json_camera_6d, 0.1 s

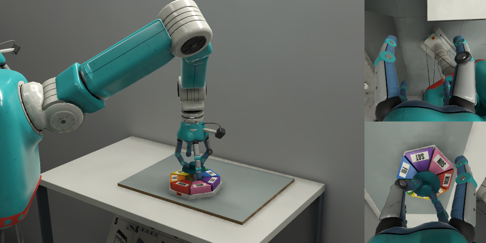R 31 117 1394, 3 95 31, -99 8 -15, 19, tips 0 -16 122, 75 0 122, 0 16 122, -78 0 121. L -520 -81 1400, 2 95 31, 99 -5 9, 126, tips 0 73 123, 73 0 123, 0 -73 123, -73 0 123. Base. Camera 621, -3 -95 -31
{"right": {"position": [0.031, 0.117, 1.394], "rotation": [0.163, 0.302, -0.939, -0.986, 0.077, -0.146], "gripper": 0.019, "thumb": [0.000, -0.016, 0.122], "index": [0.075, 0.000, 0.122], "middle": [0.000, 0.016, 0.122], "ring": [-0.078, 0.000, 0.121]}, "left": {"position": [-0.520, -0.081, 1.400], "rotation": [-0.099, -0.303, 0.948, 0.995, -0.052, 0.087], "gripper": 0.126, "thumb": [0.000, 0.073, 0.123], "index": [0.073, 0.000, 0.123], "middle": [0.000, -0.073, 0.123], "ring": [-0.073, 0.000, 0.123]}, "base": [0.000, 0.000, 0.000]}

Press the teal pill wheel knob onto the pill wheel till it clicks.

{"right": {"position": [0.031, 0.120, 1.395], "rotation": [0.163, 0.298, -0.941, -0.986, 0.088, -0.143], "gripper": 0.005, "thumb": [0.000, -0.009, 0.118], "index": [0.075, 0.000, 0.122], "middle": [0.000, 0.005, 0.117], "ring": [-0.077, 0.000, 0.121]}, "left": {"position": [-0.520, -0.081, 1.400], "rotation": [-0.099, -0.303, 0.948, 0.995, -0.052, 0.087], "gripper": 0.126, "thumb": [0.000, 0.073, 0.123], "index": [0.073, 0.000, 0.123], "middle": [0.000, -0.073, 0.123], "ring": [-0.073, 0.000, 0.123]}, "base": [0.000, 0.000, 0.000]}
